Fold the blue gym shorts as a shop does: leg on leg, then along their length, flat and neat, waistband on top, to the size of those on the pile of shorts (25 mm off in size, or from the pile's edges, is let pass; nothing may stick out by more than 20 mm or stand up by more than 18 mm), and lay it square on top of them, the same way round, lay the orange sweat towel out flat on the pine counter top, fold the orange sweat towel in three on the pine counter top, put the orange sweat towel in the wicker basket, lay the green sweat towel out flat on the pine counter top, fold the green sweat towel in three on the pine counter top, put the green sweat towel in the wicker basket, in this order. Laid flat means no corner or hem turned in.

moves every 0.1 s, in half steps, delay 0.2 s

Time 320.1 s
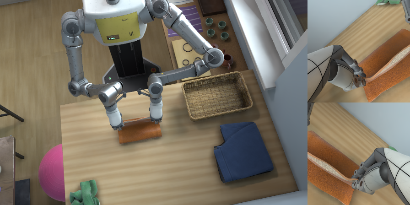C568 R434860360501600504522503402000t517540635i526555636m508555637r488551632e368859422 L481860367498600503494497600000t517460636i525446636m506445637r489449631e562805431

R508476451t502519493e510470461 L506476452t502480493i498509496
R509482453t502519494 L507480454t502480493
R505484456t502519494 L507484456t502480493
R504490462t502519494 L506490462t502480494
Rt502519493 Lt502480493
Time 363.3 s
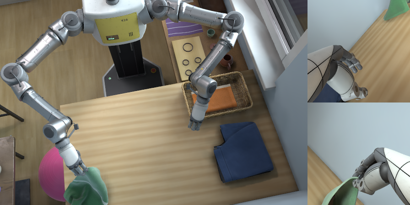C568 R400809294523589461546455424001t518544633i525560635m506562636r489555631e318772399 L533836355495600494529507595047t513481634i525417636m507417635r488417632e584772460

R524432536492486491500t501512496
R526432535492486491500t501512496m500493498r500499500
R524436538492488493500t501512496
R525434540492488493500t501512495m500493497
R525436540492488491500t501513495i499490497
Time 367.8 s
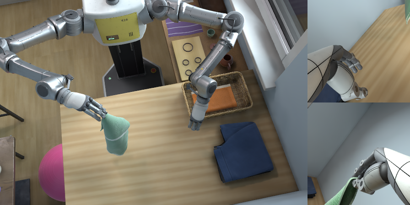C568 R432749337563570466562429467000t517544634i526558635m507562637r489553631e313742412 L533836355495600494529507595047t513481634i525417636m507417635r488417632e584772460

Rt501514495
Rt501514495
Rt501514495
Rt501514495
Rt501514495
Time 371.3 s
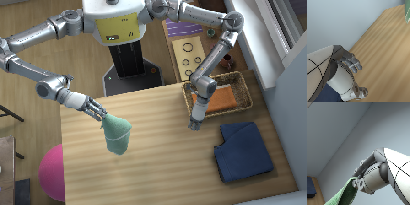C568 R432749337563570466562429467000t517544634i526558635m507562637r489553631e313742412 L533836355495600494529507595047t513481634i525417636m507417635r488417632e584772460

Rt501514495
Rt501514495
Rt501514495
Rt501514495
Rt501514495
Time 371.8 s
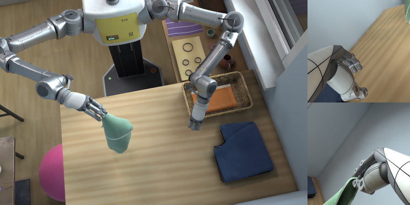C568 R432749337563570466562429467000t517544634i526558635m507562637r489553631e313742412 L533836355495600494529507595047t513481634i525417636m507417635r488417632e584772460

Rt501514495
Rt501514495
Rt501514495
Rt501514495
Rt501514495
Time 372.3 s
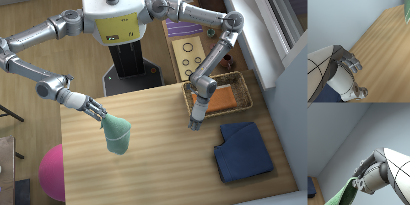C568 R432749337563570466562429467000t517544634i526558635m507562637r489553631e313742412 L533836355495600494529507595047t513481634i525417636m507417635r488417632e584772460

Rt501514495
Rt501514495
Rt501514495
Rt501514495
Rt501514495
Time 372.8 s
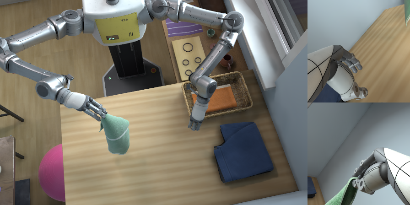C568 R432749337563570466562429467000t517544634i526558635m507562637r489553631e313742412 L533836355495600494529507595047t513481634i525417636m507417635r488417632e584772460

Rt501514495
Rt501514495
Rt501514495
Rt501514495
Rt501514495
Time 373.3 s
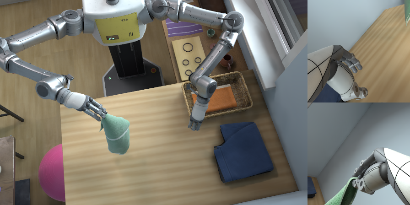C568 R432749337563570466562429467000t517544634i526558635m507562637r489553631e313742412 L533836355495600494529507595047t513481634i525417636m507417635r488417632e584772460

Rt501514495
Rt501514495
Rt501514495
Rt501514495
Rt501514495
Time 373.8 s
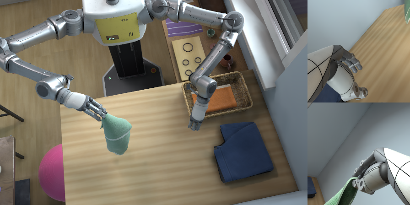C568 R432749337563570466562429467000t517544634i526558635m507562637r489553631e313742412 L533836355495600494529507595047t513481634i525417636m507417635r488417632e584772460

Rt501514495
Rt501514495
Rt501514495
Rt501514495
Rt501514495
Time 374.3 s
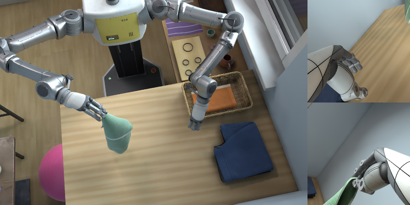C568 R432749337563570466562429467000t517544634i526558635m507562637r489553631e313742412 L533836355495600494529507595047t513481634i525417636m507417635r488417632e584772460

Rt501514495
Rt501514495
Rt501514495
Rt501514495
Rt501514495
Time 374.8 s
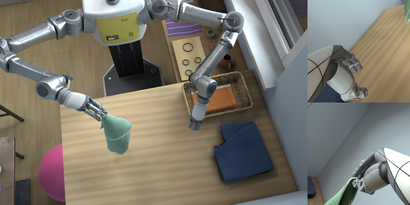C568 R432749337563570466562429467000t517544634i526558635m507562637r489553631e313742412 L533836355495600494529507595047t513481634i525417636m507417635r488417632e584772460

Rt501514495
Rt501514495
Rt501514495
Rt501514495
Rt501514495
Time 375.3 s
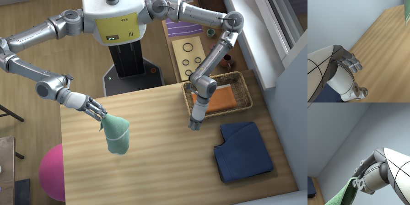C568 R432749337563570466562429467000t517544634i526558635m507562637r489553631e313742412 L533836355495600494529507595047t513481634i525417636m507417635r488417632e584772460

Rt501514495
Rt501514495
R501490504t501514495e504492497 L498490502e499496494
R501478504t501514495e504478497 L498478502e499484494
R499464504t501514495e504462497 L498462502e499468494
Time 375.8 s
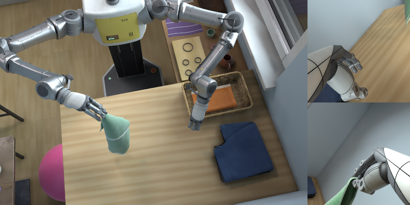C568 R432748337563570466562429467000t517544634i526558635m507562637r489553631e313741412 L533836355495600494529507595047t513481634i525417636m507417635r488417632e584772460

R497452505t501514495e504450499 L498452502e499458494
R499446504t501514495e506442501 L498444502e499454494
R498448502t501514495e506446499 L498448502e499456494
R500452502t501514495e505452497 L498452502e499458494
R500458502t501514495e503458495 L500456502e499460494
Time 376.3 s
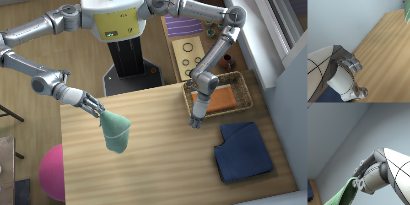C568 R432736337563570466561428467000t517544634i526558635m507562637r489553631e313729413 L533824355495600494529507595047t513481634i525417636m507417635r488417632e584761460

R498456502t501514495e504456497 L500456502e499458494
R499456504t501514495e504458497 L498458502e499460494
R499458504t501514495e504458497 L498456502e499462494
R499462504t501514495e503464493 L498460502e499464494
R499472504t501514495e500478490 L498472502e498470492
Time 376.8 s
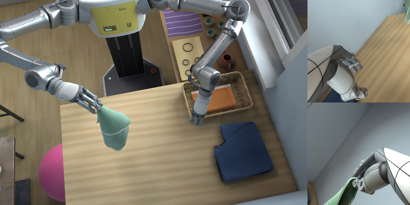C568 R432725337563570466562429467000t517544634i526558635m507562637r489553631e313717413 L533812355495600494529507595047t513481634i525417636m507417635r488417632e584749460

Rt501514495e500492492 L498488502
Rt501514495
R500498502t501514495
Rt501514495
Rt501514495
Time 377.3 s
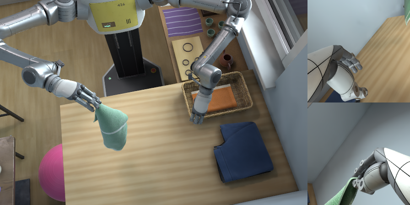C568 R432722337563570466562429467000t517544634i526558635m507562637r489553631e313715412 L533809355495600494529507595047t513481634i525417636m507417635r488417632e584745460

Rt501514495
Rt501514495
Rt501514495
Rt501514495
Rt501514495
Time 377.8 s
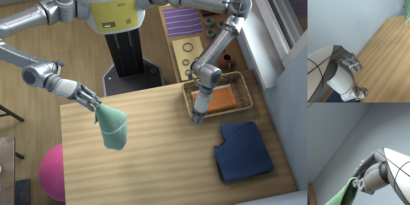C568 R432721337563570466562429467000t517544634i526558635m507562637r489553631e313714412 L533809355495600494529507595047t513481634i525417636m507417635r488417632e584745460

Rt501514495
Rt501514495
Rt501514495
Rt501514495
Rt501514495
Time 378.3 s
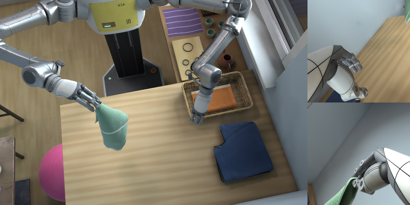C568 R432721337563570466562429467000t517544634i526558635m507562637r489553631e313714412 L533809355495600494529507595047t513481634i525417636m507417635r488417632e584745460

Rt501514495
Rt501514495
Rt501514495
Rt501514495
Rt501514495
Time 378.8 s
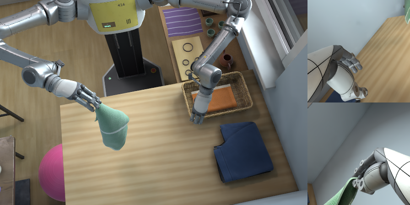C568 R432721337563570466562429467000t517544634i526558635m507562637r489553631e313714412 L533809355495600494529507595047t513481634i525417636m507417635r488417632e584745460

Rt501514495
Rt501514495
Rt501514495
Rt501514495
Rt501514495
Rt501514495
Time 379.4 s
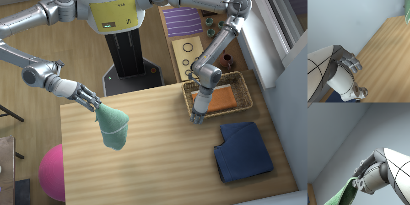C568 R432721337563570466562429467000t517544634i526558635m507562637r489553631e313714412 L533809355495600494529507595047t513481634i525417636m507417635r488417632e584745460

Rt501514495
Rt501514495
Rt501514495
Rt501514495
Rt501514495
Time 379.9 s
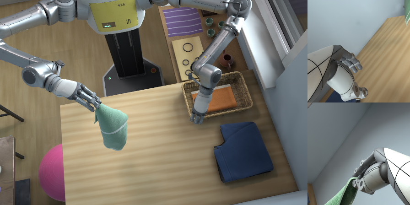C568 R432721337563570466562429467000t517544634i526558635m507562637r489553631e313714412 L533809355495600494529507595047t513481634i525417636m507417635r488417632e584745460

Rt501514495
Rt501514495 Lt500499500i500501500m500501500r500501500
R501500504500504500500t501514495 L497494505500498502500
R502500502502508500500t501514495 L493492508501496506500
R502500500505510497500t501514495 L491490508500496508500i500501500m500501500r500501500
R502498500505512497500t501514495 L492488510500494510500
R502498502506514499500t501514495 L490486512500494512500
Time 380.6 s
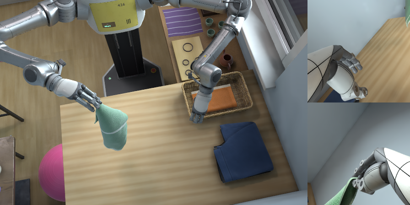C568 R432721336562570465559429462000t517544634i526558635m507562637r489553631e312720410 L532808355492599494527508596045t514480634i525418636m507418635r488418632e585745461

R502498502506514499500t501514495 L490484512500494512500t500499500
R502498500506516499500t501514495 L490486512500494512500
R504498499508516498500t501514495 L488486511502492512500
R504496499508516498500t501514495 L486484511503492514500
R504498497508518498500t501514495 L486484511501492514500i500501500m500501500r500501500
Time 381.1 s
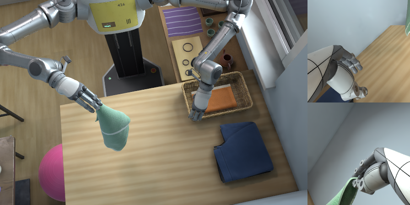C568 R433721335558572461553431452000t517544634i526558635m507562637r489553631e313724407 L530805358482598494520510597044t514479634i525419636m507419635r488418632e586744463

R504498497508520498500t501514495 L486484513501492514500
R504498499508520498500t501514495 L484482513501492516500
R504498499508520498500t501514495 L482482514501492516500
R506498499508520498500t501515495 L482484514501490516500t500499500
R505498497510522498500t501515495 L484484512501490516500
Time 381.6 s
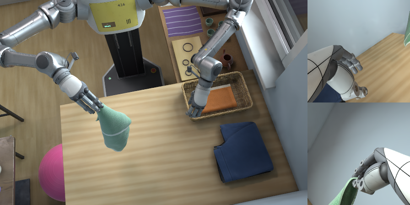C568 R434722334551574457541435437000t517543634i526558635m507562637r489553631e317726403 L525800361468595494511510599043t514479634i525420636m507420635r488419632e587743467

R505498497510522498500t501514495 L482482512500490518500i500501500r500501500
R505500497510522498500t501514495 L482482512502490518500m500501500
R505498497510524498500t501514495 L480482512502490518500
R505498495510524498500t501514495e535484480 L480482510502492518500
R505498495510524498500t501514495 L480484510502490518500t500499500
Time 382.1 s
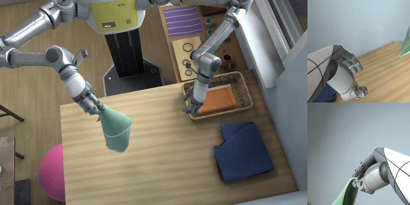C568 R436722332545577455527440425000t517544634i526558635m507562637r489553631e322725399 L521796363456589491500510600042t514479634i525421635m506420635r489420632e587744470

R505498497510524500500t501514495 L480482510502490520500
R505498497510524500500t501514495 L477482509500490520500
R505498495510524498500t501514495 L479482506500488520500
R505498495512524498500t501515495 L477484507502488518500i500501500m500501500r500501500
R505498495512526498500t501514495 L477484507502490518500
